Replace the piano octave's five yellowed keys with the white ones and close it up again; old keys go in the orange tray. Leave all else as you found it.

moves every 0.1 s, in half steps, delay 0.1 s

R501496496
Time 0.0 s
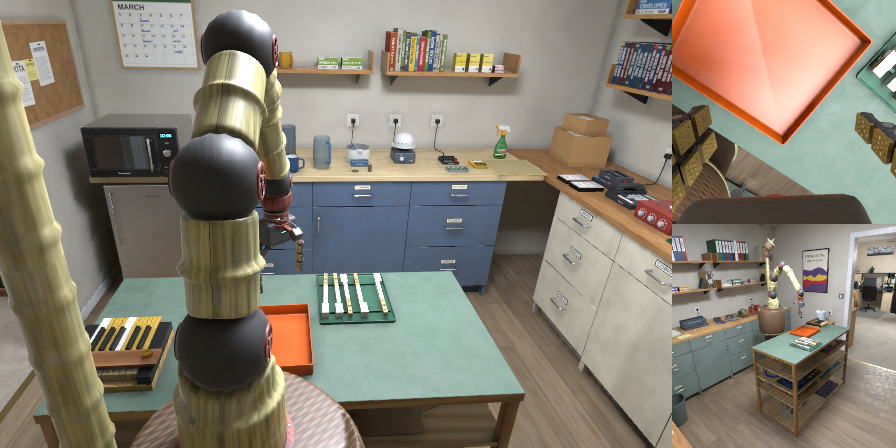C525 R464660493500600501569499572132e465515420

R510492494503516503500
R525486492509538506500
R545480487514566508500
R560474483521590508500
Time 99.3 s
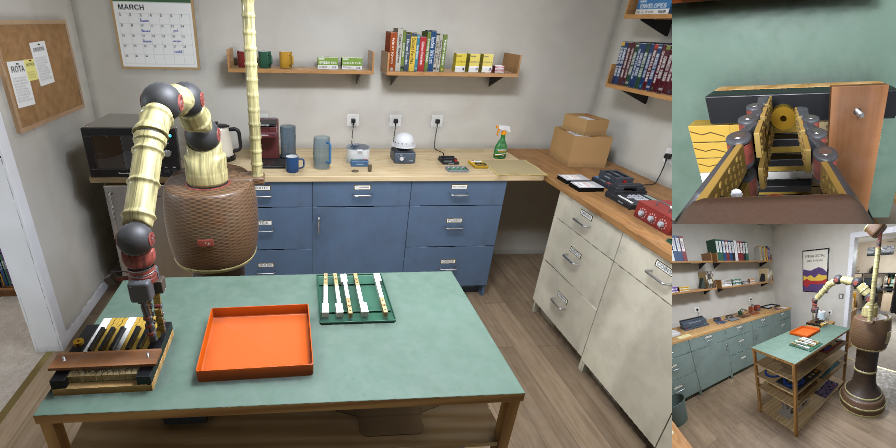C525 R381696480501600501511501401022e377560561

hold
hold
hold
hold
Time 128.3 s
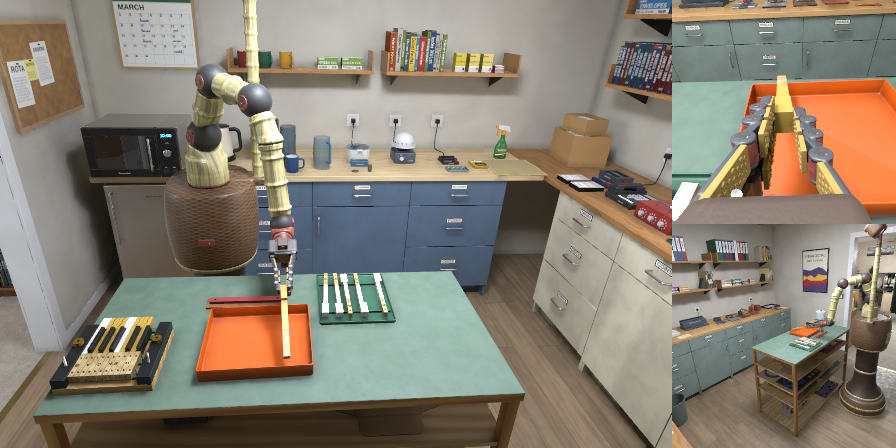C525 R464684521512529405401500487017e432564607

hold
R499512502
R500528500502502501500
R500546500508502502500
R502550501514500502500
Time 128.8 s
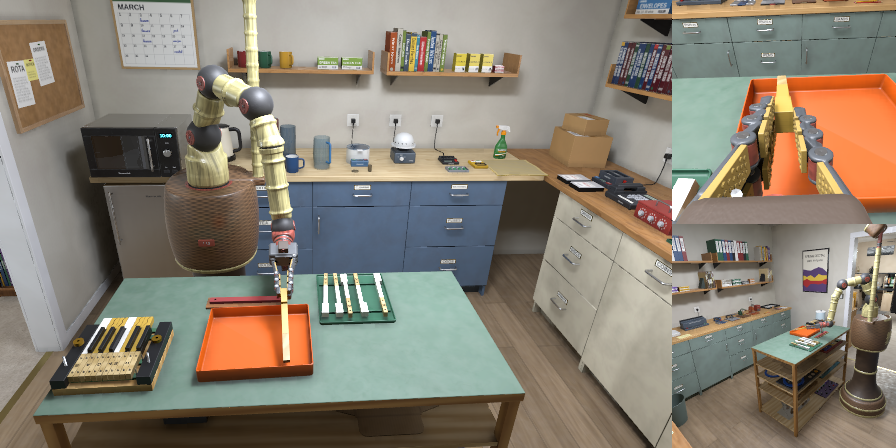C525 R464689521511531406401500488017e434568605

R499552504526500503500
R497546503538500504500
R495544505554500506500
R498534501562500506500
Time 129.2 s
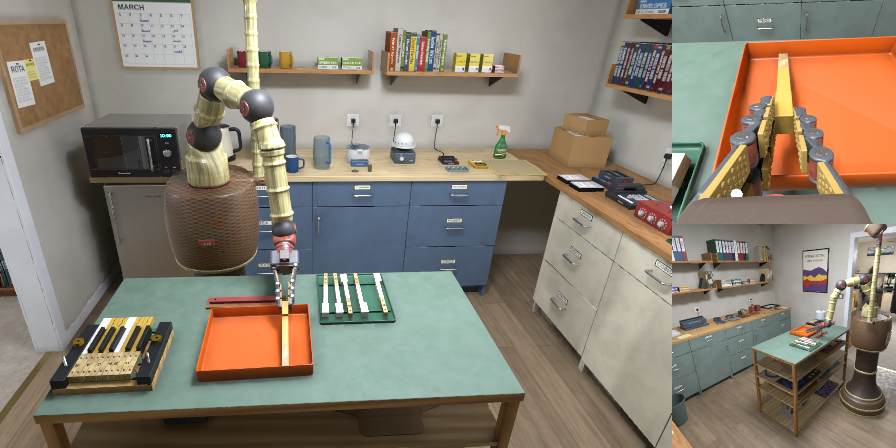C525 R464700521510552415401499488017e433565602

R498526499562502506500
R498522499558502507500
R499520502550500505500
R501514502538500504512
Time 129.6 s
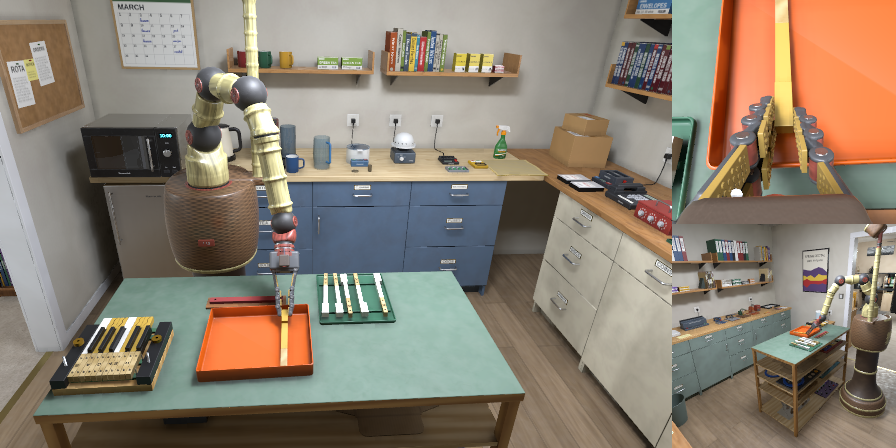C525 R465706521506580440401499488017e430556595

R499506502522500502500
hold
R495496503504500499500
hold
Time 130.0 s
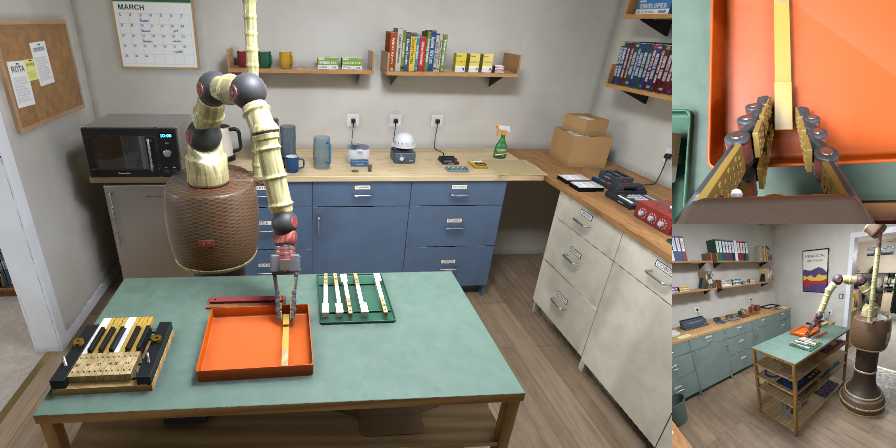C525 R465707521506586449401500488030e430554592

hold
hold
hold
hold
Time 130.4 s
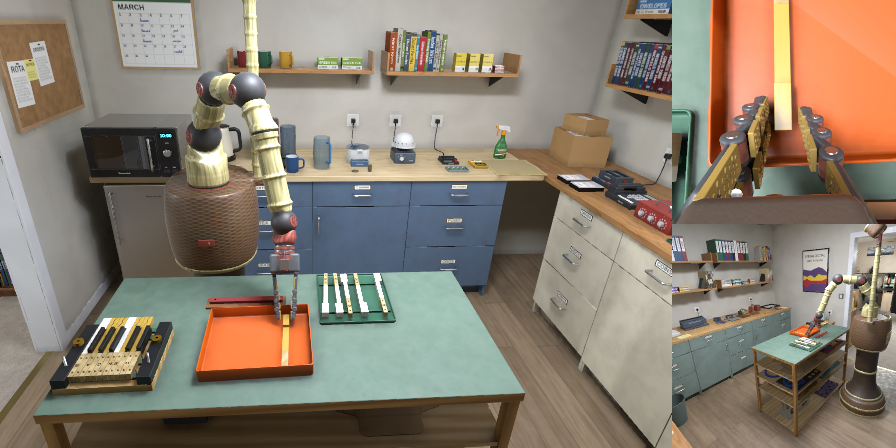C525 R465707520506586449401500488029e430554591

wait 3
R497498503
hold
hold
R497496503
hold
R497492503
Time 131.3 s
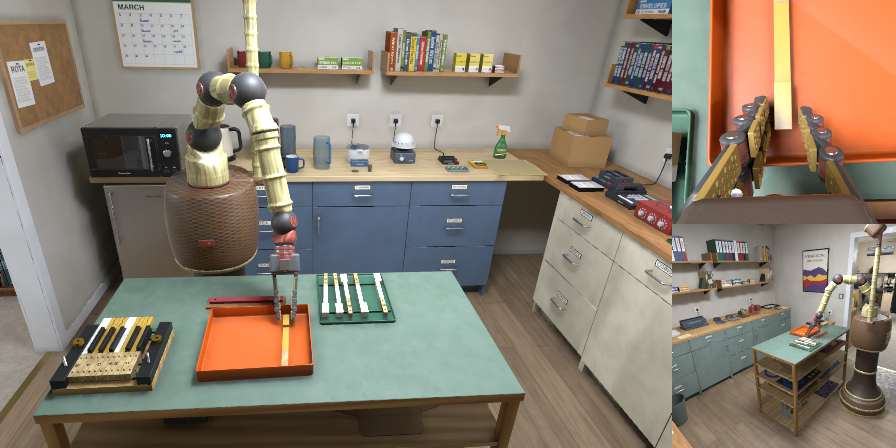C525 R465707521506586449401500488029e430554591

R497476505496498499500
R494456507490498497500
R485438508485502496500
R474430503481506493500
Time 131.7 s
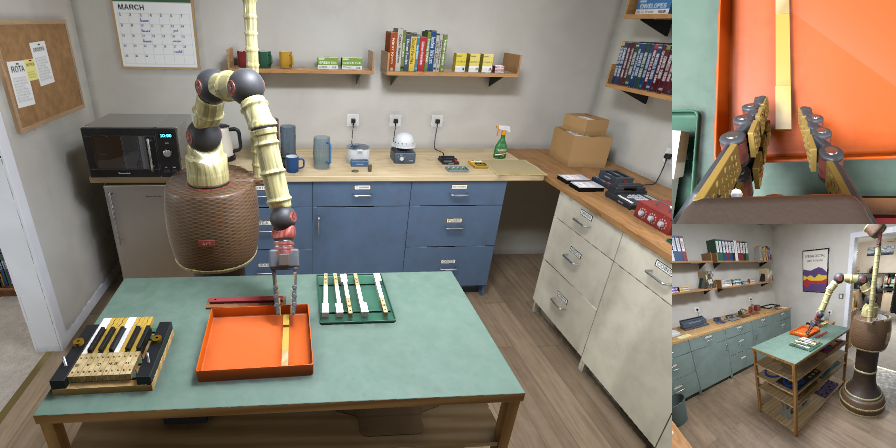C525 R464700522507583444401501488029e427549596

R450440485481514487500
R422456465480522480500
R394474447480528474500
R375482440482532468500
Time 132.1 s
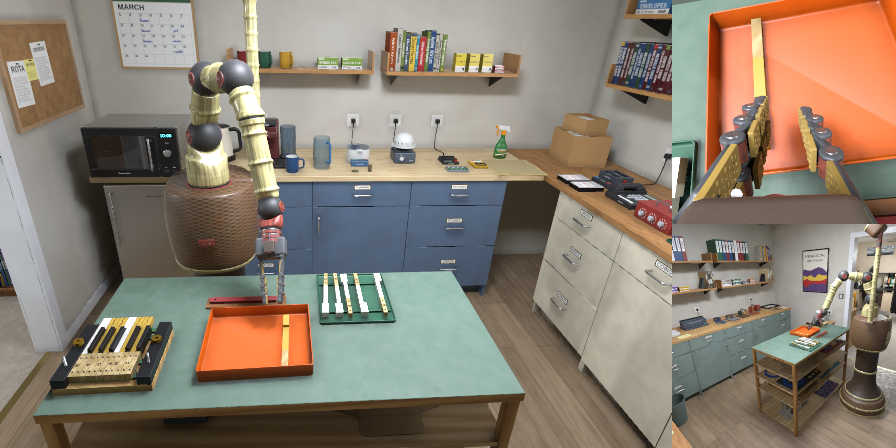C525 R450690515509573432401513501029e415547600

R366486445481536462500
R361486456480536459500
R359488471476536456500
R357486478476534452500
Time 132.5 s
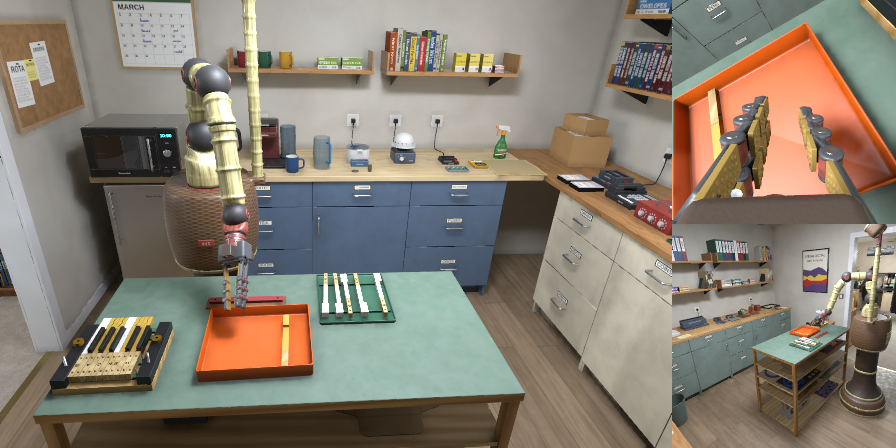C525 R422688505510560421411542520029e398552600

R356486490477534448500
R354486502476534444500e422532481
R358490520475532439500e421536471
R362494536474530435500e415546461
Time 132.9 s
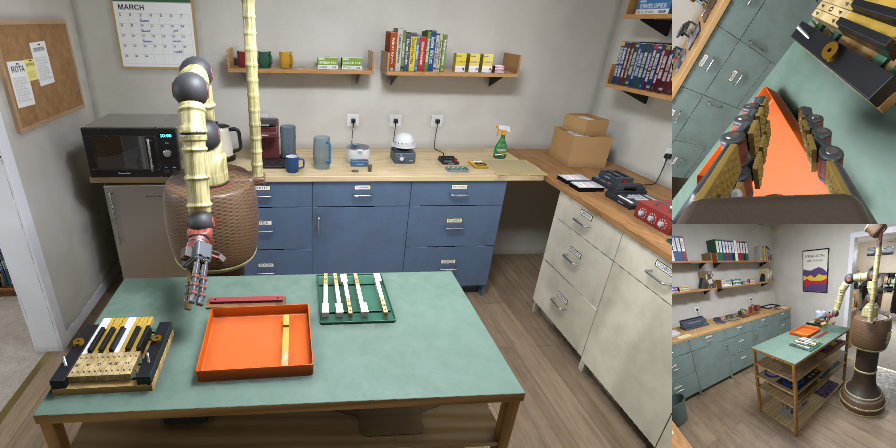C525 R393686505512542410440575527029e381557598

R371506550474526433500e410564451
R381518559474522435500e404582449
R404540557476518442500
R429554547479514453500
